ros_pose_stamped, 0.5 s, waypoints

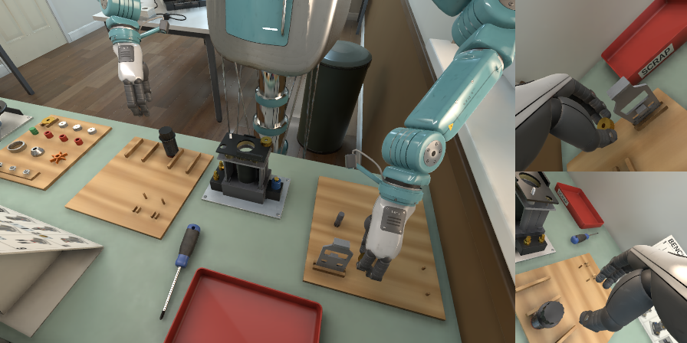R 434 -144 202, 0 1 -100, 82 58 1, 50, tips 15 14 124, 21 80 126, 4 79 125. L 502 458 93, 0 1 -100, -97 -23 0, 17, tips 15 -30 124, 22 -62 125, 4 -63 125. Base. Camera 785 376 567, -59 -33 -74, -49 87 1
right_pose: {position: {x: 0.4341, y: -0.1436, z: 0.2024}, orientation: {x: -0.459, y: -0.888, z: -0.003, w: 0.000}}
right_gripper: {position: 0.0500}
right_thumb: {thumb_x: 0.0151, thumb_y: 0.0144, thumb_z: 0.1243}
right_index: {index_x: 0.0210, index_y: 0.0796, index_z: 0.1255}
right_middle: {middle_x: 0.0043, middle_y: 0.0793, middle_z: 0.1250}
left_pose: {position: {x: 0.5020, y: 0.4576, z: 0.0927}, orientation: {x: -0.783, y: 0.622, z: 0.001, w: 0.003}}
left_gripper: {position: 0.0173}
left_thumb: {thumb_x: 0.0150, thumb_y: -0.0302, thumb_z: 0.1244}
left_index: {index_x: 0.0215, index_y: -0.0617, index_z: 0.1255}
left_middle: {middle_x: 0.0045, middle_y: -0.0632, middle_z: 0.1254}
base: {forward: 0.0000, left: 0.0000, turn_left: 0.000}

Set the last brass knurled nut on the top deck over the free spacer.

right_pose: {position: {x: 0.4342, y: -0.1437, z: 0.2030}, orientation: {x: -0.459, y: -0.888, z: -0.003, w: 0.000}}
right_gripper: {position: 0.0504}
right_thumb: {thumb_x: 0.0151, thumb_y: 0.0140, thumb_z: 0.1243}
right_index: {index_x: 0.0210, index_y: 0.0795, index_z: 0.1251}
right_middle: {middle_x: 0.0038, middle_y: 0.0793, middle_z: 0.1251}
left_pose: {position: {x: 0.4848, y: 0.3914, z: 0.1908}, orientation: {x: -0.786, y: 0.619, z: 0.000, w: 0.006}}
left_gripper: {position: 0.0022}
left_thumb: {thumb_x: 0.0161, thumb_y: -0.0382, thumb_z: 0.1225}
left_index: {index_x: 0.0210, index_y: -0.0590, index_z: 0.1238}
left_middle: {middle_x: 0.0038, middle_y: -0.0600, middle_z: 0.1243}
base: {forward: 0.0003, left: 0.0001, turn_left: 0.000}
